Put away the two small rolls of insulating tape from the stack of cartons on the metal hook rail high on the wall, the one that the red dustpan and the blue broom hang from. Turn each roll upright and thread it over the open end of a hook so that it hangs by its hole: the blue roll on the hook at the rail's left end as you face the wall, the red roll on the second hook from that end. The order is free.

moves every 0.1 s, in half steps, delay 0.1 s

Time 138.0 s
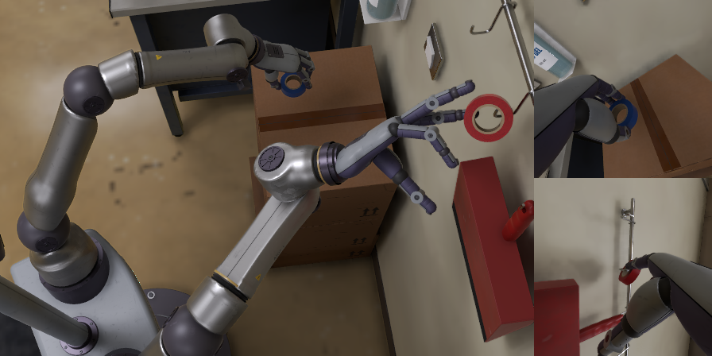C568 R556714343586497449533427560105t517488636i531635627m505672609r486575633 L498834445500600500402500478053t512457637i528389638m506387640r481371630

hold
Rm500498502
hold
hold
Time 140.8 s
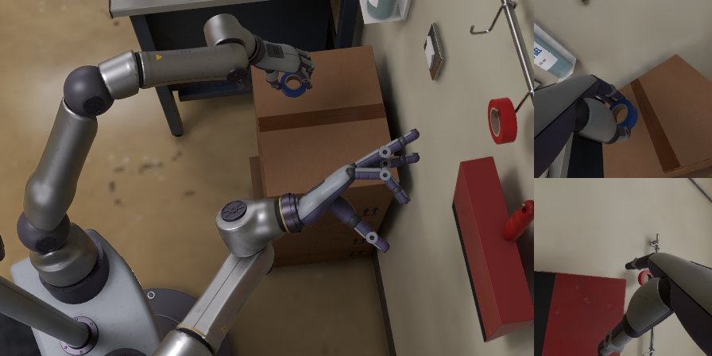C568 R542746339593508464535451580105t517488636i531635627m505670611r486575633 L498834445500600500402500478053t512457637i528389638m506387640r481371630

R471556524478480524500
R474554524478478524500
R477554526481478523500
R479556527481478523500
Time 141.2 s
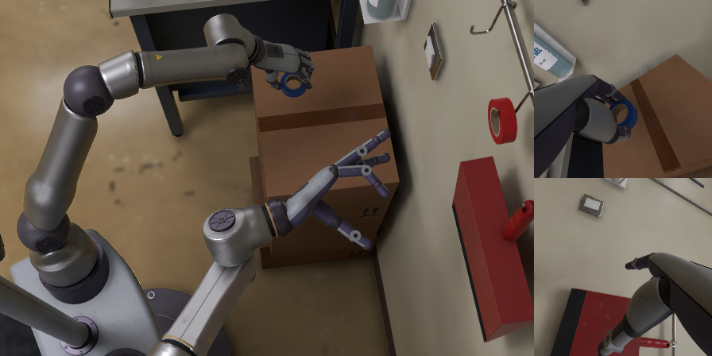C568 R535760346595521478527474593105t517488636i531635627m505670611r486575633 L498834445500600500402500478053t512457637i528389638m505387640r481371630

R480556528482478522500
R482554529482476522500
R483556532484474523500
R486556531486472522500
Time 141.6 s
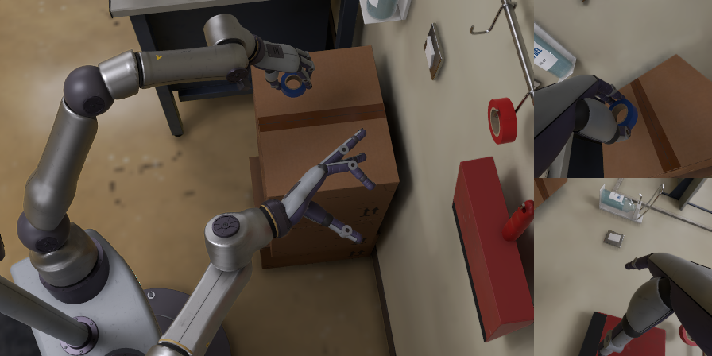C568 R530773353594534491513490599105t517488636i531635627m506670611r486575633 L498834445500600500402500478053t512457637i528389638m505387640r481371630

R487558532487472520500
R487558532490472520500
R488560535490470520500
R491558534493470519500
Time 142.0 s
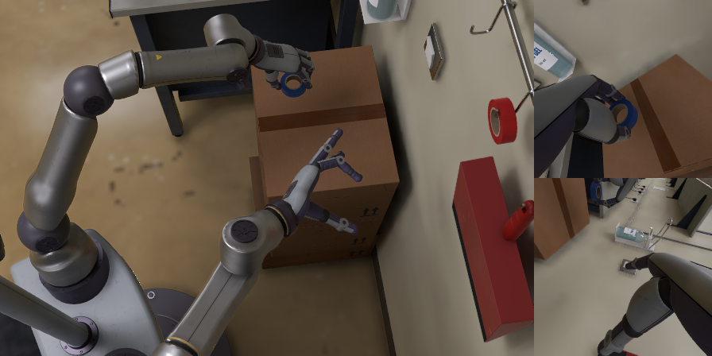C568 R528784360589545505495498600105t517488636i531635627m505670611r486575633 L498834445500600500402500478053t512457637i528389638m506387640r481371630

R491562537497468520500
R492558535500470519500
R493556534501472517500
R494560536504472517500
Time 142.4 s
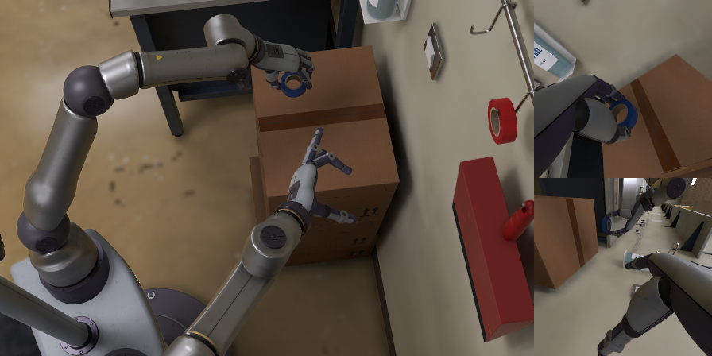C568 R525799369577558526470497595105t517488636i531635627m505670611r486575633 L498834445500600500402500478053t512457637i528389638m506387640r481371630

R494564541509472515500
R495568546514472516500
R495574551517472515500
R498580553521474515500
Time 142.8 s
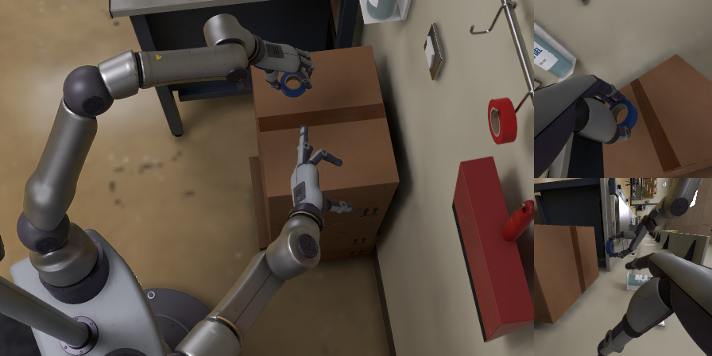C568 R523812378564563544454486588105t517488636i531635627m506670611r486575633 L498834445500600500402500478053t512457637i528389638m506387640r481371630

R495578558524478515500
R497584562525480513500
R495580565527484510500
R497580569528488508500
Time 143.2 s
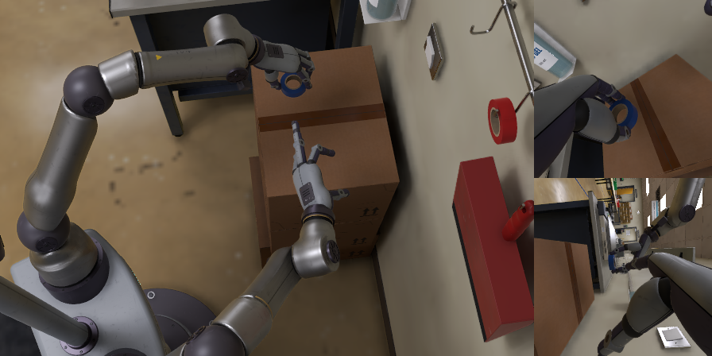C568 R522829392549559564443466575105t517488636i531635627m505670611r486575633 L498834445500600500402500478053t512457637i528389638m506387640r481371630

R496578575527490505500
R498568572522494502500
R497552566520496498500
R496532552515498498500
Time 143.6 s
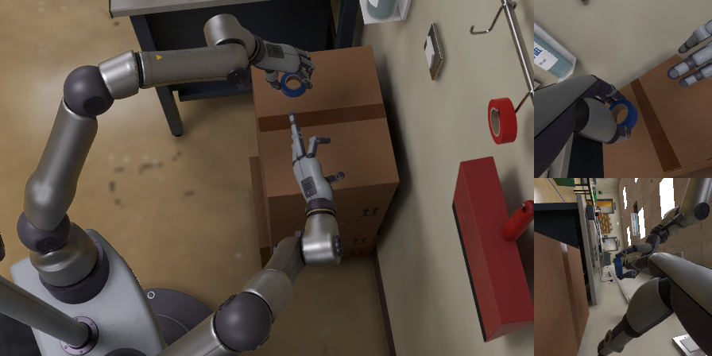C568 R521845409543546578440450562105t517488636i531635627m506670611r486575633 L498834445500600500402500478053t512457637i528389638m506387640r481371630

R497518536509500496500
R499506521507500497500
R499502509
R501500503
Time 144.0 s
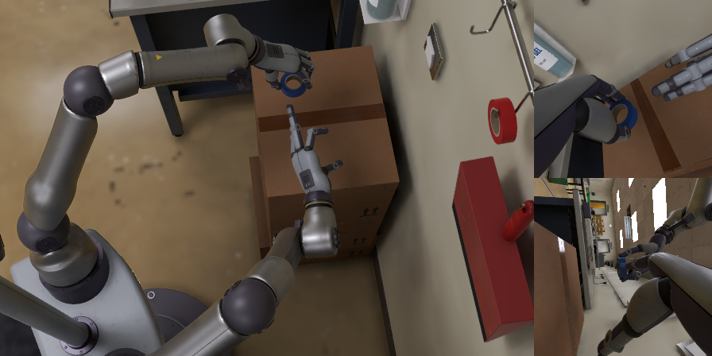C568 R520847415543541581439448559105t517488636i531635627m505670611r486575633 L499834445500600500402500478053t512457637i528389638m506387640r481371630

hold
hold
R496508521
R493516542498500499500
R492516547
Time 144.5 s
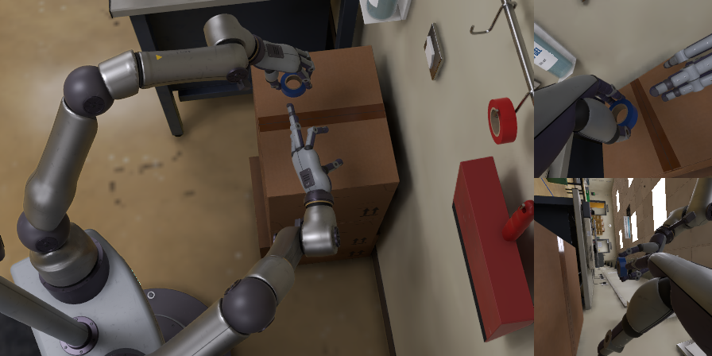C568 R520849418543541580439448559105t517488636i531635627m505670611r486575633 L498834445500600500402500478053t512457637i528389638m506387640r481371630

R497506536
R497502531
R497500531
R498498529
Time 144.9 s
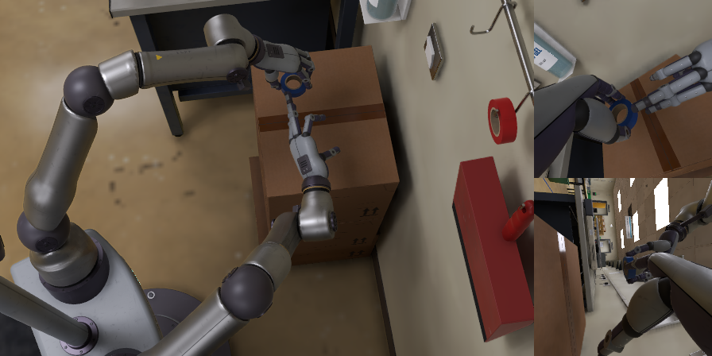C568 R519850425543541580438448560105t517488636i531635627m505670611r486575633 L498834445500600500402500478053t512457637i528389638m505387640r481371630

R499500525
R499498521
R501498517 L500502496
R500496512497502501500
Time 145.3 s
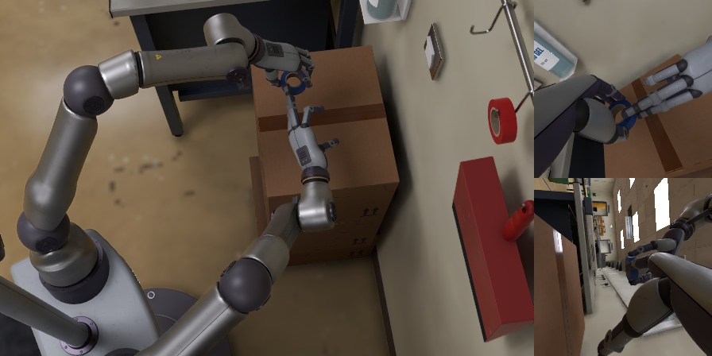C568 R519850430543541581438448559105t517488636i531635627m506670611r486575633 L499834446501600500403501477052t508456636i528389638m506386640r481371630

R501494510
hold
R503496507
hold
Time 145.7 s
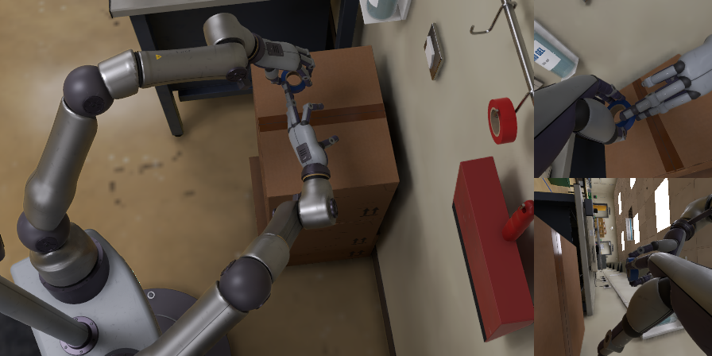C568 R518850431542541581437449558105t517488636i531636627m506670611r486575633 L499834446501600501403501477052t505455636i528389638m506385639r481371630

hold
Rm500494506
Ri500498501m500492509
Rm500491509
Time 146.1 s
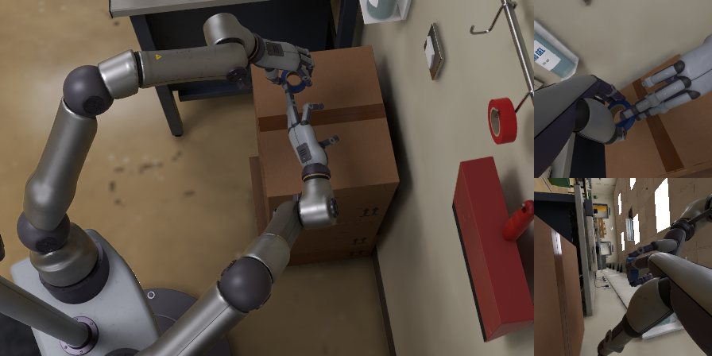C568 R518849431541541581437449558105t517488636i531636627m506667614r486575633 L499834446501600501403501477052t506455636i528389638m505385639r481371630

Ri500496502m500491508
Ri499493504
R501498506499506502500i499491505m500494505
Ri499494504m500494504
